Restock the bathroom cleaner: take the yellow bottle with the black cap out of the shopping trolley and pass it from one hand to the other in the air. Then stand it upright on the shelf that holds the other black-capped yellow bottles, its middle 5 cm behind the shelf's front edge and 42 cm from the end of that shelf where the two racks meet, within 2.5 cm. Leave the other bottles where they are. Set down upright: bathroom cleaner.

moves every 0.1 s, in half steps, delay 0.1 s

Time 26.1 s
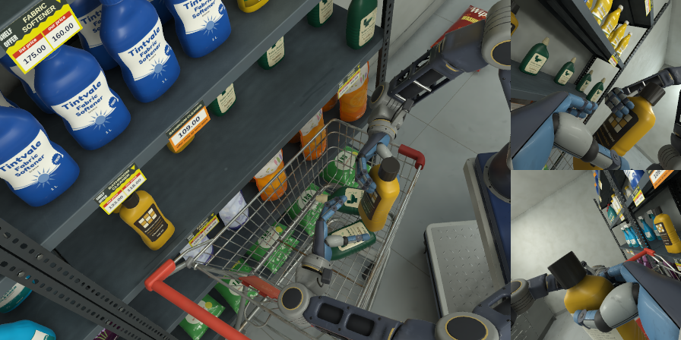C560 R528748372530509405406485469039t512513604i517564605m503565606r490565602e587687411 L511757355590502544544511411080t512509603i517416606m503411605r489410602e553737284

R447490509498520499500 L491472463
R430488511498526499500 L494478472t500501500
R416486513497530498500t503527493i500484497m501493498r499497499 L496484479m500499500
R408484514497534498500 L499490489
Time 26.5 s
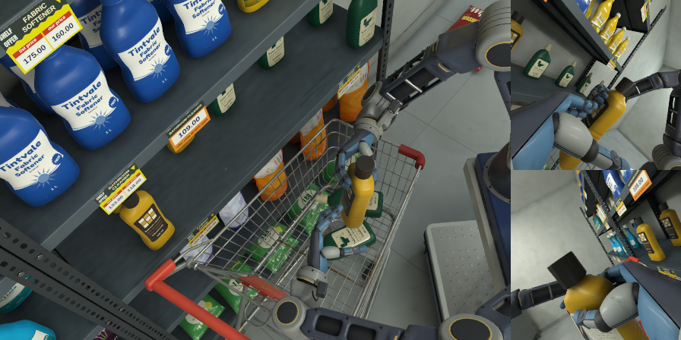C560 R514746374514508401402486485039t512513604i517565605m503565606r490565602e584688411 L509752348590502544544511411080t512511603i518414605m503411605r489410602e554736283

R404484516495536496500
R401482516495536496500
R400482518495536496500
R401484516497536495500
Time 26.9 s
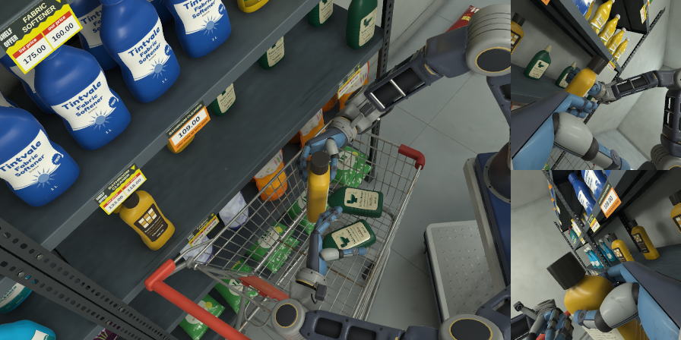C560 R492743377489505401401489510039t512513604i517565605m503565605r489565602e580690411 L509751347590502544544511411080t512511603i518414605m503410605r489410602e554736283

R404484516497536495500
R410484513495532496500
R419484512495530496500
R429486510497526498500
